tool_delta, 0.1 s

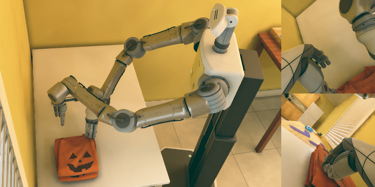R -78 1511 1089, -6 83 -56, 7 -55 -83, 0, tips 19 53 130, 26 59 135, 6 59 134, -11 54 132. L -232 1417 1116, 9 94 -33, 24 -34 -91, 67, tips 12 -9 134, 25 -92 136, 6 -92 135, -11 -92 132. Base. Camera 2365, 9 72 68, 99 -12 0

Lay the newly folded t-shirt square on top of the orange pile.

R498499495t502524486i495479490m500491496r500500500 L500500500500500500499t500500500i500500500m500499500r500500500 B500500500
